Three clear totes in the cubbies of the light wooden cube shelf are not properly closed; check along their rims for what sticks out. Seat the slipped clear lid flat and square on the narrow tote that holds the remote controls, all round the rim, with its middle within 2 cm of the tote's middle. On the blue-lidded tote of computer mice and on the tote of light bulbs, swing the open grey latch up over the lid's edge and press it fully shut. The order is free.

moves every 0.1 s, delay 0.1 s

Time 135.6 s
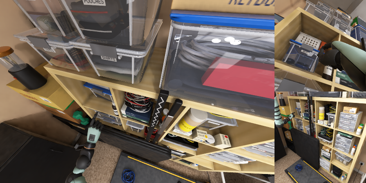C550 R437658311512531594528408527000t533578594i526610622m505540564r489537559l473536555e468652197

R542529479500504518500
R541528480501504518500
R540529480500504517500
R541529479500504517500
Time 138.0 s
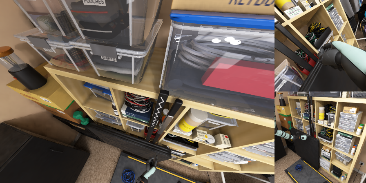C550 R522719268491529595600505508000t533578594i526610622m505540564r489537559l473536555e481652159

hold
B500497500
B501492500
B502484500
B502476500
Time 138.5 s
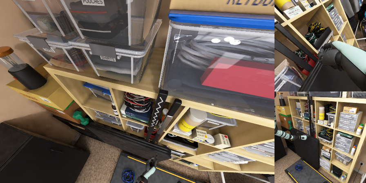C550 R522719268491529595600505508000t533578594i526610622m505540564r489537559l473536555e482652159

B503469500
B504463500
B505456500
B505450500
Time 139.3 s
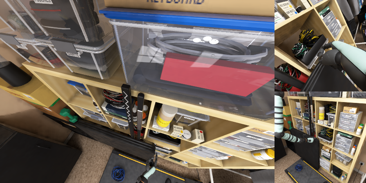C550 R522719268491529595600505508000t533578594i526610622m505540564r489537559l473536555e482652159

B507432500
B507431500
B508431500
B508432500
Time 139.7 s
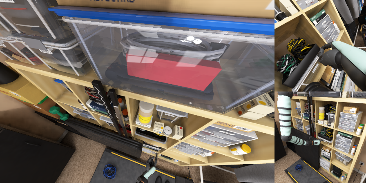C550 R522719268491529595600505508000t533578594i526610622m505540564r489537559l473536555e482652159

B507433500
B507435500
B506439500
B506443500
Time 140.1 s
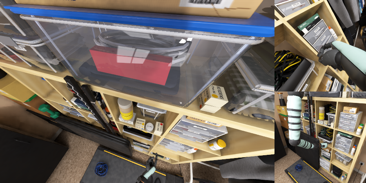C550 R522719268491529595600505508000t533578594i526610622m505540564r489537559l473536555e482652159

B506448500
B505453500
B504459501
B504465501
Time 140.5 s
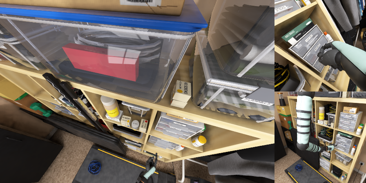C550 R522719268491529595600504508000t533578594i526610622m505540564r489537559l473536555e481652159

B503472500
B502480500
B501488500
hold
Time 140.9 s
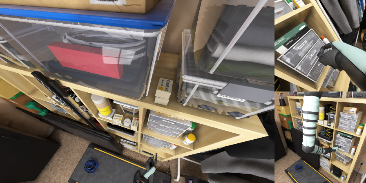C550 R522719268491529595600504508000t533578594i526610622m505540564r489537559l473536555e481652159

hold
hold
hold
hold
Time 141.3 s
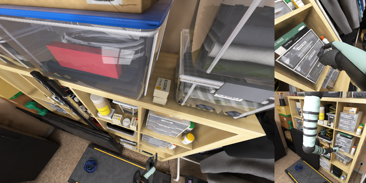C550 R522719268491529595600505508000t533578594i526610622m505540564r489537559l473536555e481652159

hold
R500502500
R500505500e500505500
R500508500e500509499
R500511500e500512499
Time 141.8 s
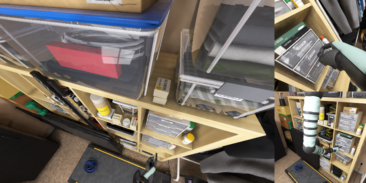C550 R522719268491529595600505508000t533578594i526610622m505540564r489537559l473536555e482652159

R500514500e500515499
R500517500e500518499
R500520500e500520500
R500523500e500521502
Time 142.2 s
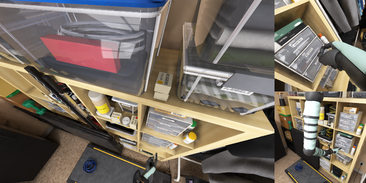C550 R522719268491529595600505508000t533578594i526610622m505540564r489537559l473536555e482652159

R500526500e501521504
R500524500e501521503
R500522500e500521501
R500520500e500520499
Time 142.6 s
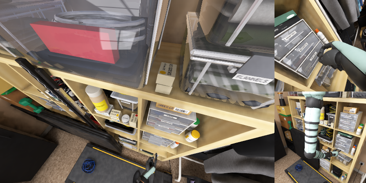C550 R522720268491529595600505508000t533578594i526610622m505540564r489537559l473536555e482652160

R500520500e500520499
R500520500e500520499
R500520500e500520500
R500519500e500520499
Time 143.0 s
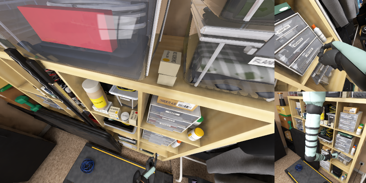C550 R522720268491529595600505508000t533578594i526610622m505540564r489537559l473536555e482653160

R500520500e500520500
R500520499e500520500
R500519500e500520499
R500521500e500521500
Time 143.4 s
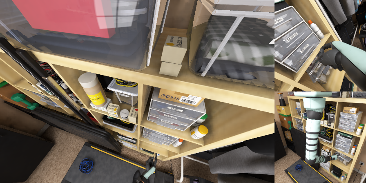C550 R522720268491529595600505508000t533578594i526610622m505540564r489537559l473536555e482652160

R500521500e500521500
R500521500e500520500
R500520500e500520500
R500519500e500520500
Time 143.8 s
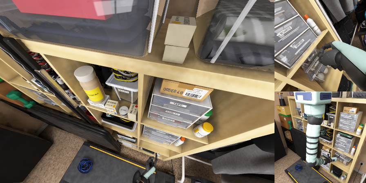C550 R522720268491529595600505508000t533578594i526610622m505540564r489537559l473536555e482653160

R500519500e500520499
R500521500e500521500
R500521500e500521500
R500521500e500521500
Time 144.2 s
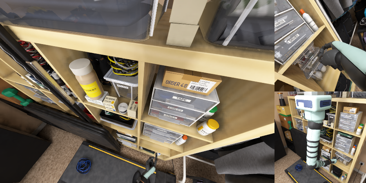C550 R522720268491529595600505508000t533578594i526610622m505540564r489537559l473536555e482652160

R500520500e500520499
R500520500e500520500
R500520500e500520500
R500520500e500520500
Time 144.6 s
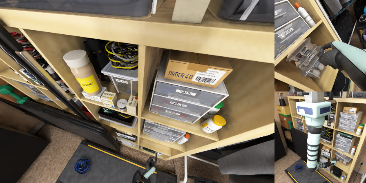C550 R522720268491529595600505508000t533578594i526610622m505540564r489537559l473536555e482652160

R500520500e500520500
R500520500e500520500
R500520500e500520500
R500519500e500520499
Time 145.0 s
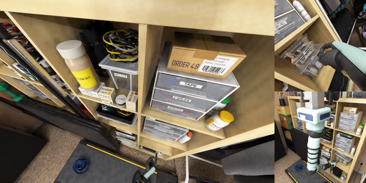C550 R522720268491529595600505508000t533578594i526610622m505540564r489537559l473536555e482652160

R500520500e500520499
R500521500e500521500
R500521500e500521501
R500520500e500520500
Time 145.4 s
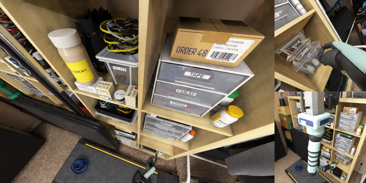C550 R522720268491529595600505508000t533578594i526610622m505540564r489537559l473536555e482652160

R500520500e500520500
R500520500e500520499
R500517500e499520497
R500514500e499519495
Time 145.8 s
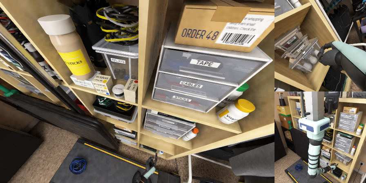C550 R522720268491529595600505508000t533578594i526610622m505540564r489537559l473536555e482652160

R500512499e499514497
R500508500e500509499
R500505501
hold
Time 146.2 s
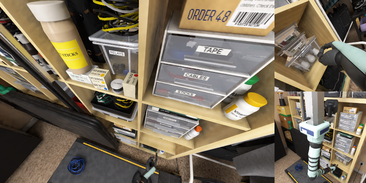C550 R522718268491529595600505508000t533578594i526610622m505540564r489537559l473536555e481651158

hold
hold
R501500506
R503501513
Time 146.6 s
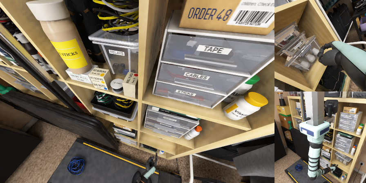C550 R522719268491529595600505508000t533578594i526610622m505540564r489537559l473536555e482652159

R505502524
R506502533
R507502538
R508503539
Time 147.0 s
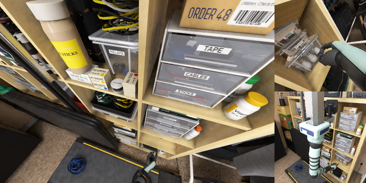C550 R524719278491529595600505508000t533578594i526610622m505540564r489537559l473536555e483653168

R508502538
R507501536
R505497528
R503492518
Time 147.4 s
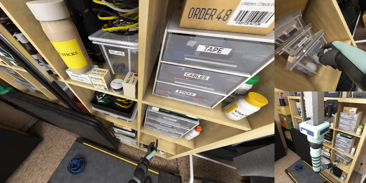C550 R527720295491529595600504508000t533578594i526610622m505540564r489537559l473536555e485655184

R501487508
R501482504
R501482504i500500499
R501484504
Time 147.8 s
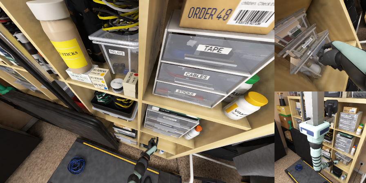C550 R528715300491529595600505508000t533578594i526610622m505540564r489537559l473536555e486655185

R501486505i500502499
R502490506i500502499
R504494507
R504497508
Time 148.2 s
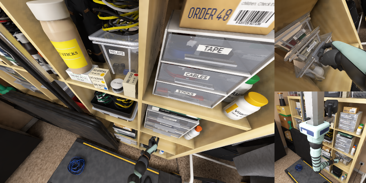C550 R528709301491529595600505508000t533578594i526610621m505540564r489537559l473536555e485655183

R503500507
R501500506i500499500
Ri500499501
Ri500500501
